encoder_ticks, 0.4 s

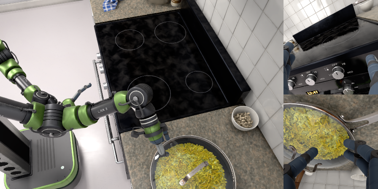R joints 10 39 80 -49 -92 -95, 722 -441 1060, 36 -22 -91, 21 97 -16, 46, tips 0 -32 145, 12 31 147, -12 31 147. L joints -59 -6 98 -53 -38 123, 485 -104 952, 99 13 -1, 11 -85 -52, 126, tips 0 75 145, 12 -73 147, -12 -74 146. Torso joints 650. Camera 549 -731 1901, 15 53 -84, 97 -26 1
2162,2486,2958,1489,999,968,46,0,-32,145,12,31,147,-12,31,147,1372,1978,3168,1447,1619,3452,126,0,75,145,12,-73,147,-12,-74,146,650

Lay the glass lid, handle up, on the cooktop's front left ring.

2131,2499,2879,1329,1124,923,46,0,-33,146,12,31,147,-12,32,147,1362,1905,3208,1425,1605,3487,126,0,75,146,12,-74,147,-12,-74,147,650
